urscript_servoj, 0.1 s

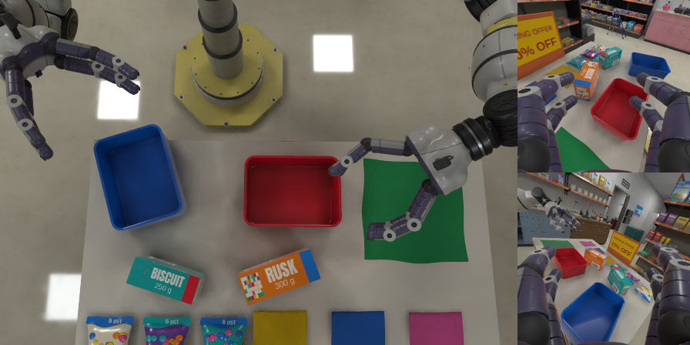R joints 20 16 -3 139 -115 71 -119, 612 -101 375, 53 84 -7, 82 -49 30, 202, tips 29 -117 235, 29 116 235, -29 116 235, -29 -116 235. L joints 6 64 13 110 -70 63 -125, 691 507 283, 56 -72 -41, -77 -63 8, 134, tips 29 84 235, 29 -76 235, -29 -76 235, -29 76 235. Torso joints 571. Camera 820 303 1129, -18 -3 -98, -17 99 0
servoj([0.3488, 0.2714, -0.0510, 2.4263, -2.0114, 1.2315, -2.0794]) # right
rq_move(0) # right
set_thumb([0.029, -0.117, 0.235]) # right
set_index([0.029, 0.116, 0.235]) # right
set_middle([-0.029, 0.116, 0.235]) # right
set_ring([-0.029, -0.116, 0.235]) # right
servoj([0.1057, 1.1130, 0.2335, 1.9176, -1.2185, 1.0953, -2.1746]) # left
rq_move(85) # left
set_thumb([0.029, 0.084, 0.235]) # left
set_index([0.029, -0.076, 0.235]) # left
set_middle([-0.029, -0.076, 0.235]) # left
set_ring([-0.029, 0.076, 0.235]) # left
set_torso([0.571])

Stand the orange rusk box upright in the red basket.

servoj([0.3519, 0.2725, -0.0501, 2.4241, -2.0071, 1.2330, -2.0791]) # right
servoj([0.2269, 1.1559, 0.0706, 1.8976, -1.2461, 1.0503, -2.1594]) # left
rq_move(89) # left
set_thumb([0.029, 0.081, 0.235]) # left
set_index([0.029, -0.080, 0.235]) # left
set_middle([-0.029, -0.080, 0.235]) # left
set_ring([-0.029, 0.080, 0.235]) # left
set_torso([0.570])
